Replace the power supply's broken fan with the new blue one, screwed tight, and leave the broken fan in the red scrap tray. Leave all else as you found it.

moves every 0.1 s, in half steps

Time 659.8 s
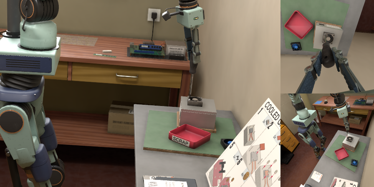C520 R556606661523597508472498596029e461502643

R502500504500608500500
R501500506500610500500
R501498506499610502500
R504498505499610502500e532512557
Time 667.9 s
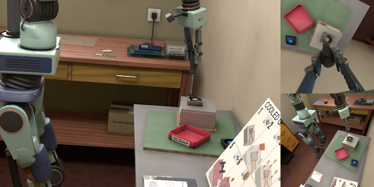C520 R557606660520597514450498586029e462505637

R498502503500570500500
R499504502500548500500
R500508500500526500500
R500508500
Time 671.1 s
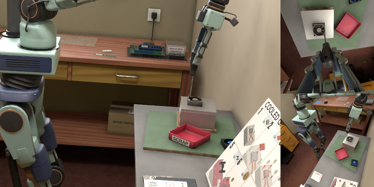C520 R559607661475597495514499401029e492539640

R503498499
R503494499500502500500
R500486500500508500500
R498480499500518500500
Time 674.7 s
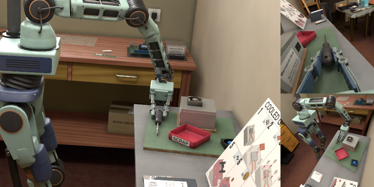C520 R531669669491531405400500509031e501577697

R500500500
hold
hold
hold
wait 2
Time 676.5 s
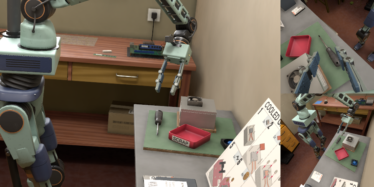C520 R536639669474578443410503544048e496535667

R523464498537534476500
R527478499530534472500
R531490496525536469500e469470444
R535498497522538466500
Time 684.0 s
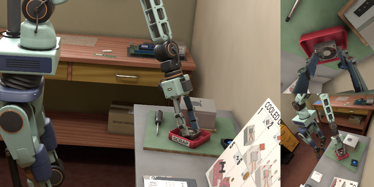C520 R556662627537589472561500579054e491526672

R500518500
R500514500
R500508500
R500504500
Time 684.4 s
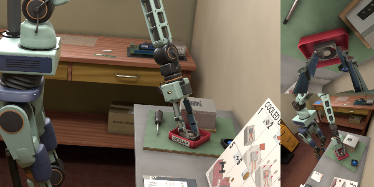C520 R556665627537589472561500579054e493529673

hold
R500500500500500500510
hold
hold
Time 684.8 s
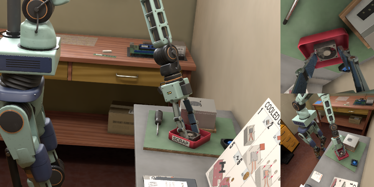C520 R556665627537589472561500579065e493529673

hold
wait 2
R500494500
R500484500
R500466500
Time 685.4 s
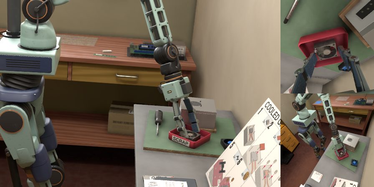C520 R556664627537589472561500579065e492527673

R503454499500496500513
R517454497500488500500
R533464493500480500500
R552478486500468500500
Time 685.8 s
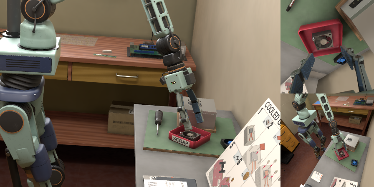C520 R560655626539589475554500584078e487520663

R563490484502456501500
R572498480502450501500
R579498478501448498500
R581500481501448498500
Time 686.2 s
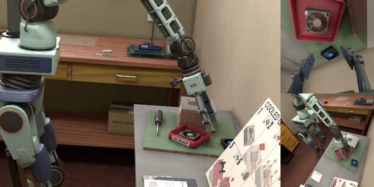C520 R573653623544589487527501596078e482529631

R577500481501450498500
R566506483502456497500
R549514487502466497500
R530520494501478498500
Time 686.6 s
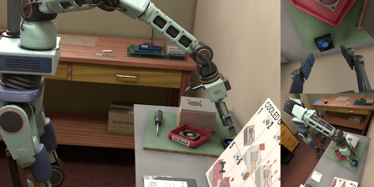C520 R589654619546589505490499599078e480551613

R516524498501488498500
R506520502
R502512501
R502506501498500499500
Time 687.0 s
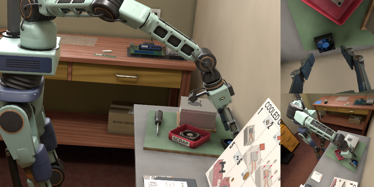C520 R591658619546588508485499599078e480557612

hold
hold
hold
R499504502
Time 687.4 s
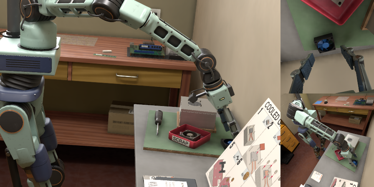C520 R591658619546588508485500599078e481557612

R500512500
R500522500
R501528498
R501528498e502524497
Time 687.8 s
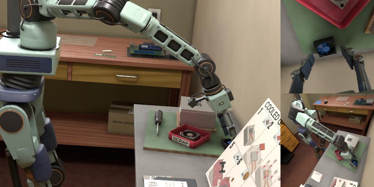C520 R592663619546588508485500599078e482559612

R501524498
R501516498
R499508502
R499504502
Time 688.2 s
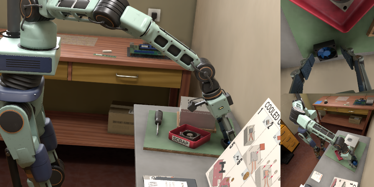C520 R592666619546588508485500599078e482562612

hold
hold
R500500500500500500473
hold
hold
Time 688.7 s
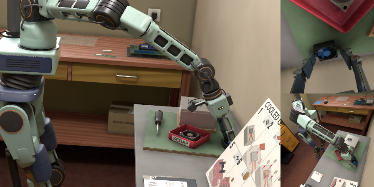C520 R592666619546588508485500599065e482562612

hold
hold
hold
R500500500500500500495
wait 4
R500492500
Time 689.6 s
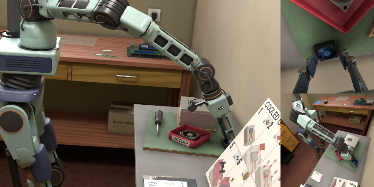C520 R592666619546588508485500599054e482562612

R500480500
R497462505
R492446512502502501500
R486428525502504501500
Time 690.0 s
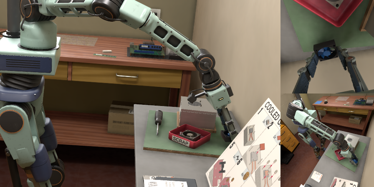C520 R590657620546588507486499599054e481556612

R479420539500506500500
R471426552500508500500
R463436564500510500500e483410534
R457454573499510502500
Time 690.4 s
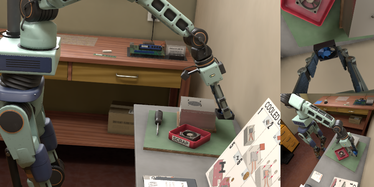C520 R585643630547588504492500600054e477536618

R452472581501510503500
R450488587501512503500
R447496592500512500500
R446498594500512500500
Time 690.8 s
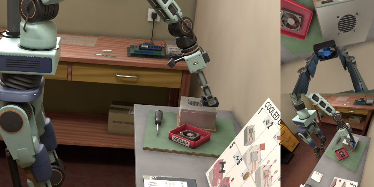C520 R572639651547588500501500600054e477519635

R449498586501512503500
R459504571501510503500e500466588
R467510555499506502500e502480573
R478514534499504502500
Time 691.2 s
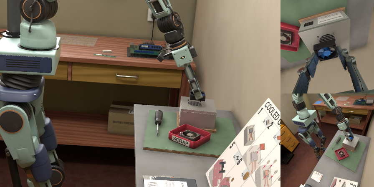C520 R564640664546588497507500600054e477510656

R489516517
R497514505
R500510500
hold
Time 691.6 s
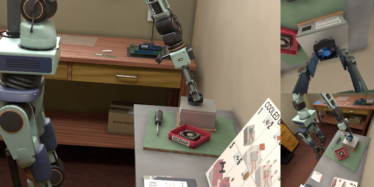C520 R563643666546589496508500600054e478511661

hold
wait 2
R502502501500502500500
R500506500
R500508500
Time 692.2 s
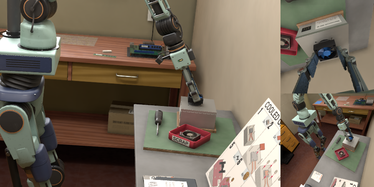C520 R563644666546589496509500600054e479511662

R500508500
R500510500501502498500
R500510500
R499508502
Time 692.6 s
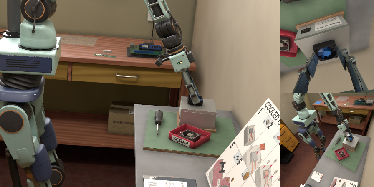C520 R563646666546588496509500600054e480512666

R500506500
R500506500
hold
hold
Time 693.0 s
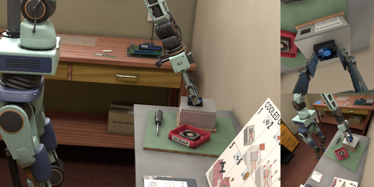C520 R563647666547588496509500600054e481512668

R500500500500500500515
hold
hold
hold
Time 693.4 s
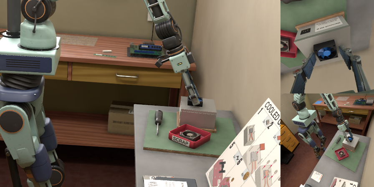C520 R563647666547588496509500600070e481512668

hold
hold
R500494500
R498486499
R498476496
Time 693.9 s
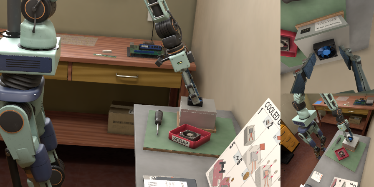C520 R563645666547588496510500600070e480512666

R497470493501500503460
R493468478499500504460
R485472457501502506460
R477482437502504508460
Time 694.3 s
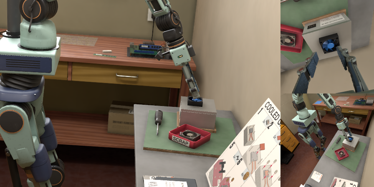C520 R561639662544590495510500599049e475509654

R471492417502504511469
R469500408503504514500
R467506407503506514500
R470520414503506514500e480526425
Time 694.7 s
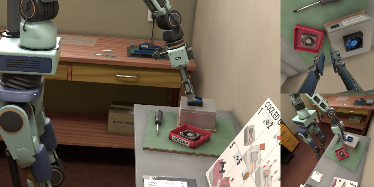C520 R555638645537593495513500599018e468511636

R472536422503504514500e490536431
R479552436502504511500e504540450
R485560454502504508500
R487558468500504507500
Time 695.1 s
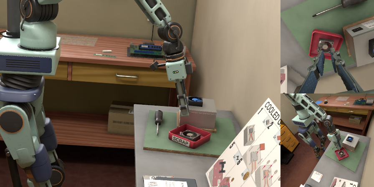C520 R550648629527596496517499599018e468519624

R493550478499502504500
R497536491
R500524500
R500514500
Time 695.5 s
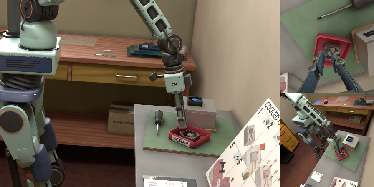C520 R549656626525597496518499598018e472524623

R500510500
hold
hold
hold
R501502498
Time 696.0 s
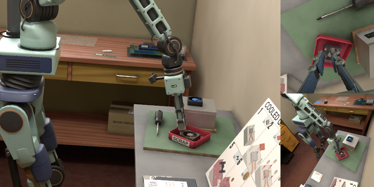C520 R549658626525597496518499598018e473525623

R499506497
R499512497
R499514497
R501512498
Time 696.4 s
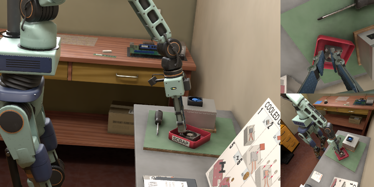C520 R549660626525597496518499598018e474526623

R500512500
hold
R500506500
hold
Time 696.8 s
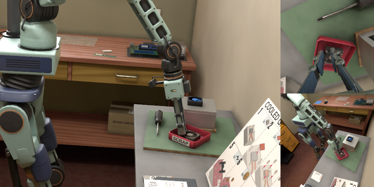C520 R549661626525597496518499598018e475527623

hold
R500500500500502500488
hold
hold
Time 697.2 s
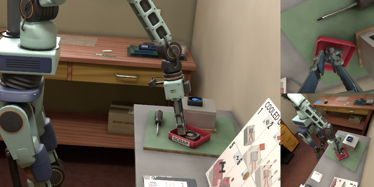C520 R549662626525597496519499598011e475527623

hold
hold
hold
R500500500500500500497
hold
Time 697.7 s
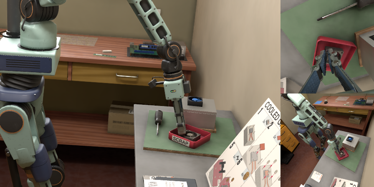C520 R549662626525597496519499598007e475527623

hold
hold
hold
R500496500
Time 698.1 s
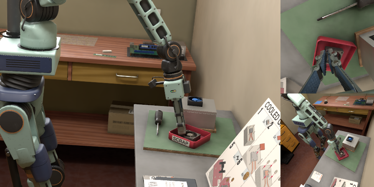C520 R549662626525597496519499598007e475527623

R500490500
R500480500
R500472500
R501458503500498500500
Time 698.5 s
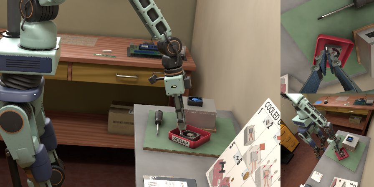C520 R549657626525597496519499598007e473525623

R503446507e473474494
R503432514500498500500
R506424523500496500500
R509428542500494500500
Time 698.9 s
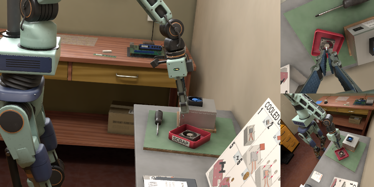C520 R550644629526597496517500599007e467517624

R515438558502492501500
R520458572501492503500
R524476585499494502500
R524490592500494500500e526500536
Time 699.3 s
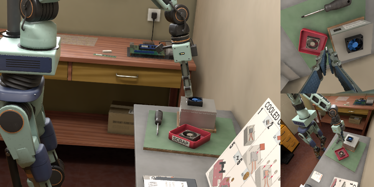C520 R553634644525597497511500599007e468513631

R523496589501494498500
R520504572
R514508552500496500500
R508512532
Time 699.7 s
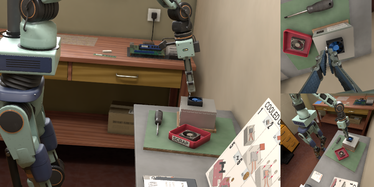C520 R558634660525597498507500600007e473514638

R501512513
R501510503
R500508500
hold
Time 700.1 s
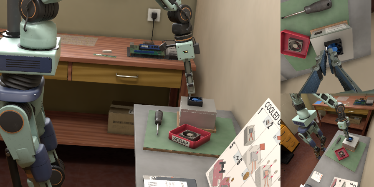C520 R558637661525597498507500600007e475515639

hold
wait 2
R500502500
R498504499503500499500
R498506499
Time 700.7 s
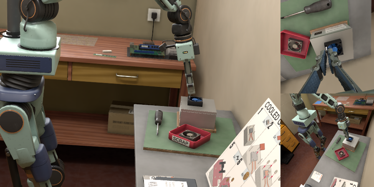C520 R558637661525597499507499600007e475515638

R498506499503500499500
R500508500
R500506500
R500504500
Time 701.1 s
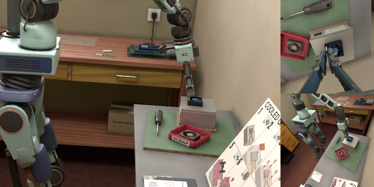C520 R557638661526597500507498600007e475516638

R500504500
hold
hold
hold
R501502503
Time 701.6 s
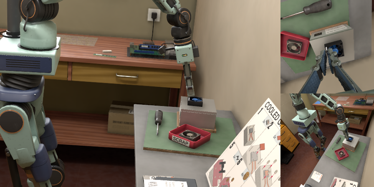C520 R557639661526597500507498600007e475516638

R500506500
R500512500
R500514500
R500514500
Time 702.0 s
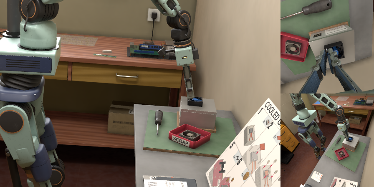C520 R558641661526597501507497600007e476517638

R501512498
R501510498
hold
hold
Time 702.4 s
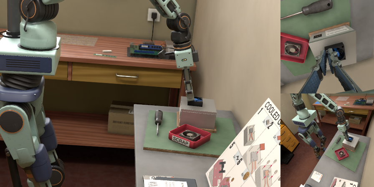C520 R558643661526597500507498600007e477518638

R500498500500500500517
hold
hold
hold
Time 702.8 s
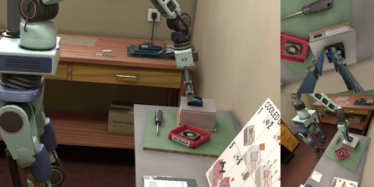C520 R558643661526597500507498600024e477518638

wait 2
R500494500
R499488502
R497478501499498502500
R494472501498494503536
